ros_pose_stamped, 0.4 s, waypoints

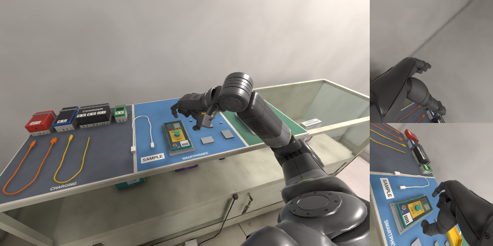R 419 -265 139, 29 -3 -96, 88 41 25, 43, tips 15 7 119, 15 87 120, 6 43 74, -10 40 66, -22 39 60. L 411 406 376, 80 -59 -1, -59 -80 -5, 96, tips 15 12 123, 21 -106 124, 4 -106 125, -13 -107 122, -28 -104 102. Base. Head -32 39. Camera 64 -45 469, 66 -41 -63, -52 -85 0
right_pose: {position: {x: 0.4191, y: -0.2647, z: 0.1389}, orientation: {x: 0.539, y: 0.830, z: 0.065, w: 0.131}}
right_gripper: {position: 0.0428}
right_thumb: {thumb_x: 0.0148, thumb_y: 0.0072, thumb_z: 0.1191}
right_index: {index_x: 0.0155, index_y: 0.0867, index_z: 0.1199}
right_middle: {middle_x: 0.0062, middle_y: 0.0433, middle_z: 0.0737}
right_ring: {ring_x: -0.0097, ring_y: 0.0405, ring_z: 0.0658}
right_little: {little_x: -0.0217, little_y: 0.0388, little_z: 0.0595}
left_pose: {position: {x: 0.4107, y: 0.4055, z: 0.3765}, orientation: {x: 0.668, y: -0.237, z: 0.675, w: 0.206}}
left_gripper: {position: 0.0960}
left_thumb: {thumb_x: 0.0150, thumb_y: 0.0120, thumb_z: 0.1231}
left_index: {index_x: 0.0211, index_y: -0.1057, index_z: 0.1242}
left_middle: {middle_x: 0.0040, middle_y: -0.1062, middle_z: 0.1253}
left_ring: {ring_x: -0.0126, ring_y: -0.1069, ring_z: 0.1215}
left_little: {little_x: -0.0282, little_y: -0.1044, little_z: 0.1022}
base: {forward: 0.0000, left: 0.0000, turn_left: 0.000}
head: {pan: -0.551, tilt: 0.675}

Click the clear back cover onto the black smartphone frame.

finished: true
